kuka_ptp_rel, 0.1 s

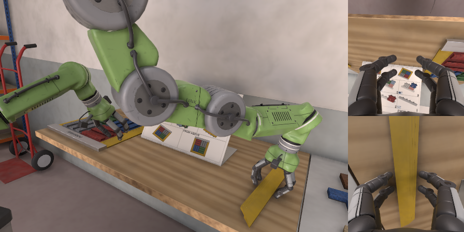R joints 51 23 40 25 47 -113 -77, 443 -569 801, 9 17 -98, 44 88 19, 54, tips 18 -35 147, 18 35 147, -18 35 146, -18 -35 147. L joints -32 -41 66 89 29 -96 -49, 441 -25 906, 46 -28 -84, 37 92 -11, 42, tips 18 29 146, 18 -28 147, -18 -29 147, -18 29 147. Torso joints 710. Base. Camera -249 -395 1227, 93 21 -31, 24 -97 6

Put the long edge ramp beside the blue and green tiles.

R: GRIP(47.0)
R: SET_thumb({thumb_x 0.0, thumb_y 4.1, thumb_z 0.0})
R: SET_index({index_x 0.0, index_y -4.1, index_z 0.0})
R: SET_middle({middle_x 0.0, middle_y -4.8, middle_z 0.0})
R: SET_ring({ring_x 0.0, ring_y 4.2, ring_z 0.0})
L: GRIP(42.5)
